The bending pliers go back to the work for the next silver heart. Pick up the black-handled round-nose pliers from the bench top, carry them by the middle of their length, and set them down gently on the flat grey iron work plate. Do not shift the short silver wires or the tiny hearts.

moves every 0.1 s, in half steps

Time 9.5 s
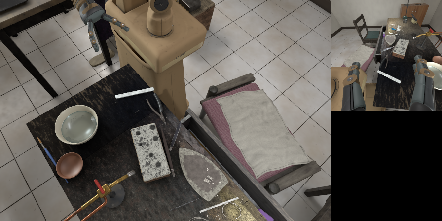C564 R459638384563541434428501431106t500437622i510562623m490562623e469586427

R501500498
R512506490499500502500t500506500i500494500m500494500
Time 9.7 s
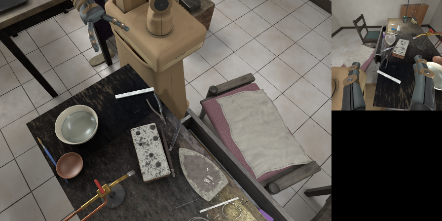C564 R460638384563541434428501431106t500437622i510562623m490562623e469586427

R529514479498498507500t500512500i500489500m500489500
R548526464497496509500t500511500i500489500m500489500
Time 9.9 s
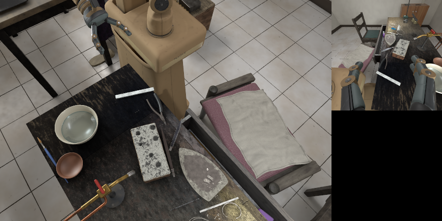C564 R464640381563542434429498430094t500445623i510554624m490554624e470585427

R562538456497496511500t500509499i500490499m500490499
R565548453496498514500t500507499i500490499m500490499
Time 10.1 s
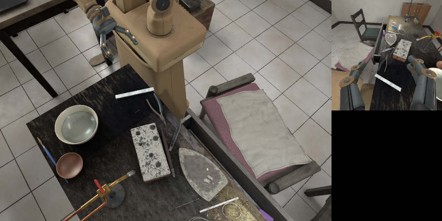C564 R471645376562544435430493429083t500450622i510548623m490548623e473584424

R565554453496498514500t500506500i500489500m500489500
R564560455495496512500t500506500i500488500m500488500
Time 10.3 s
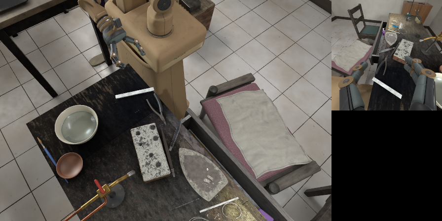C564 R478651371560546435431489429073t500454622i510541623m490541623e475583422

R560562456495496512500t500506500i500488500m500488500
R556566458496496514500t500507500i500488500m500488500
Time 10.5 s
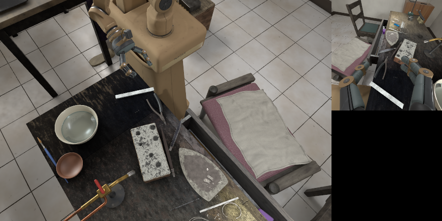C564 R485658366559547435433484428062t500458622i510534623m490534623e474585417

R555570460496498514500t500508500i500489500m500489500
R553574463495498512500t500509500i500495500m500495500
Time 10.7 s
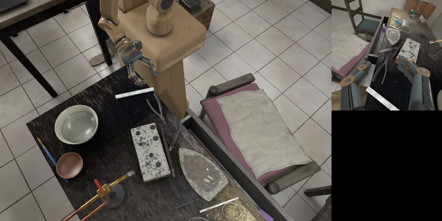C564 R491666361558549434434480427051t500462622i510528623m490528623e473588412

R550576466495496512500t500509500i500495500m500495500
R541574471498498513500t500509500
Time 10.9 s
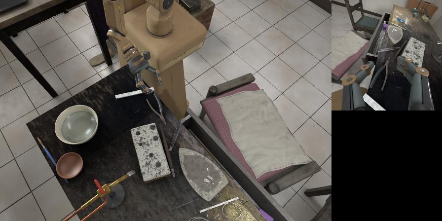C564 R496675358557550435437476427044t500468622i510526623m490526623e471593404

R533568477498498513500t500503500i500497500m500497500
R524554482497498509500t500511498i500490498m500490498
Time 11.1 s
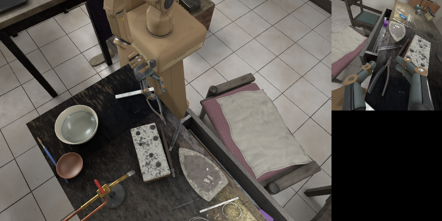C564 R499682356555552435438472426039t500471622i510524623m490524623e471598397

R515540487t500504500i500499500m500499500
R508524493t500509498i500495499m500495499
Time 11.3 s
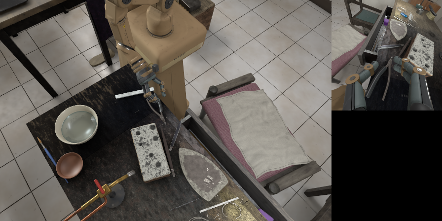C564 R500686355555552434439471426031t500476622i510521623m490521623e471602394

R503510497501500502500t500499501i500504501m500504501
hold
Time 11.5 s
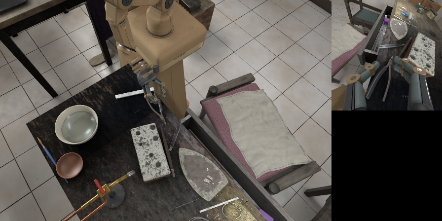C564 R501686354555552434439471426030t500477622i510522623m490522623e471604393

hold
Rt500498500
hold
Ri500501500m500501500
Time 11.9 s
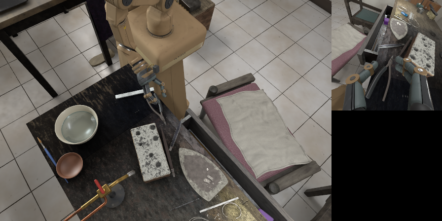C564 R501686354555552434439471426036t500474622i510524623m490524623e471603393

R501500498
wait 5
R501500498e503500503
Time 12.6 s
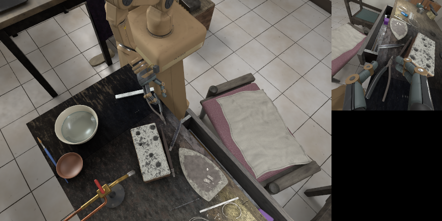C564 R501686354555552434439471426036t500474622i510525623m490525623e471603393

Re506500506
hold
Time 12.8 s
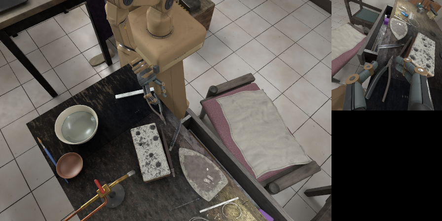C564 R501686354554552434439471426036t500474622i510525623m490525623e472603393

R499498498e507498508
Re508500512
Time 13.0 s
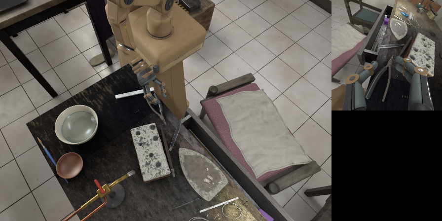C564 R501686354554552434439471426036t500474622i510525623m490525623e472603394

Re510502514
Re511502515
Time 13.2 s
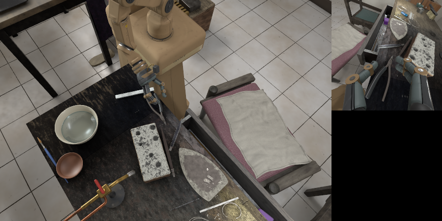C564 R501686354554552434439471426036t500474622i510525623m490525623e473603396

Re514502517
Re514504519
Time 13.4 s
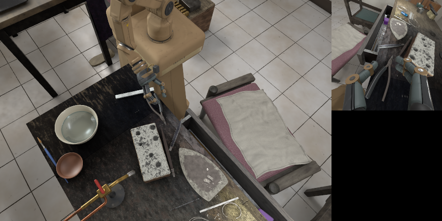C564 R501686354554552434439471426036t500474622i510525623m490525623e475604398

Re515504521
Re517506522
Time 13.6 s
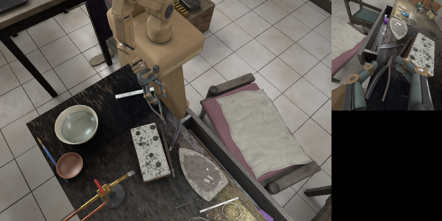C564 R501686354554552434439471426036t500474622i510525623m490525623e476604400

Re518508526
Re521510527
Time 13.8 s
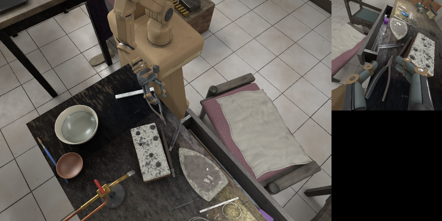C564 R501686354554553434439471426036t500474622i510525623m490525623e479605403

Re521512529
Re522514531
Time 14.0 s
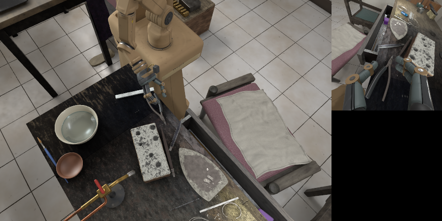C564 R501686354554553434439471426036t500474622i510525623m490525623e481606406

R501500498e522518531
Re522520531
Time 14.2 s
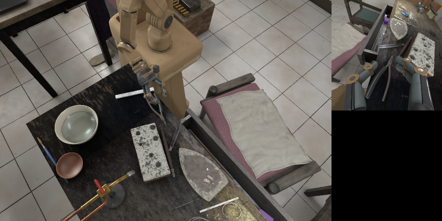C564 R501686354554553434439471426036t500474622i510525623m490525623e484608410

Re522522531
Re522524531
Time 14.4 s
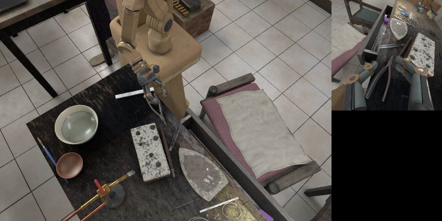C564 R501686354554553434439471426036t500474622i510525623m490525623e486611413

Re522526531
Re521528529
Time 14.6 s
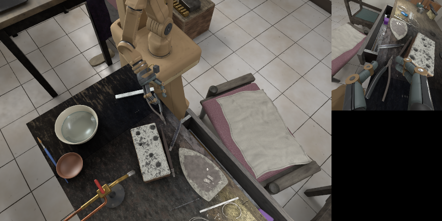C564 R501686354554552434439471426036t500474622i510525623m490525623e489613417

Re519530528
Re518532526
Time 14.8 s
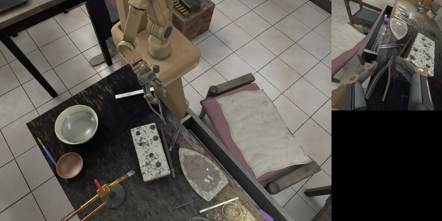C564 R501686354554553434439471426036t500474622i510525623m490525623e491617420

Re518534526
Re518536524
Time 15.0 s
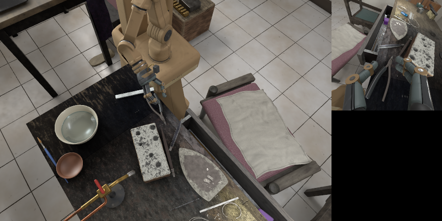C564 R501686354554553434439471426036t500474622i510525623m490525623e493621423

Re515536523
Re515536521
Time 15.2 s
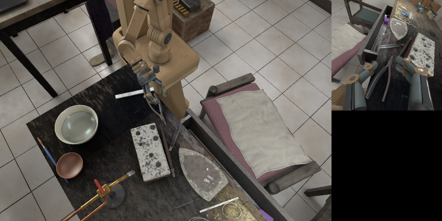C564 R501686354554552434439471426036t500474622i510525623m490525623e495625426

Re514538519
Re512538517
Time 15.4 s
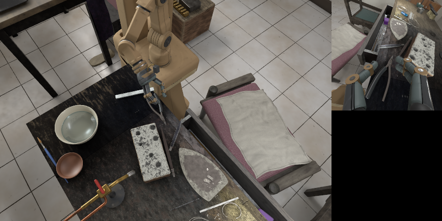C564 R501686354554552434439471426036t500474622i510525623m490525623e497629428

Re511538515
Re510538514
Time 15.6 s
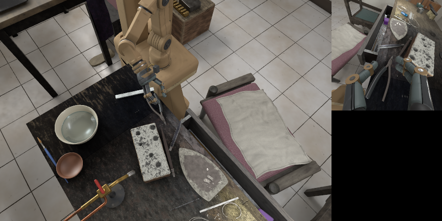C564 R501686354554553434439471426036t500474622i510525623m490525623e498633430

Re508538512
Re507538510
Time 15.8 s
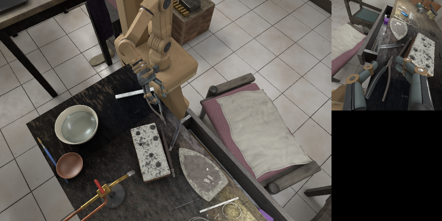C564 R501686354554553434439471426036t500474622i510525623m490525623e499637431

Re507540510
Re507538508
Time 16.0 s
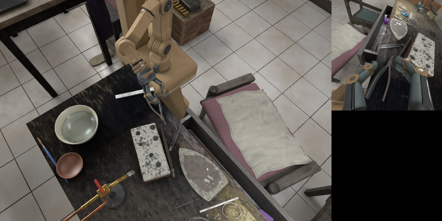C564 R501686354554552434439471426036t500474622i510525623m490525623e500642433

Re504532505
R499502498e503526503
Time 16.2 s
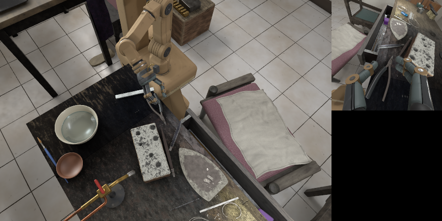C564 R501686354554553434439471426036t500474622i510525623m490525623e501646433

Re503522503
Re501518502
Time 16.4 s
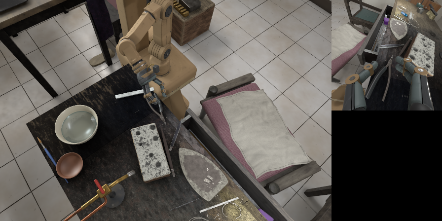C564 R501686354554552434439471426036t500474622i510525623m490525623e501648434

Re501516502
hold
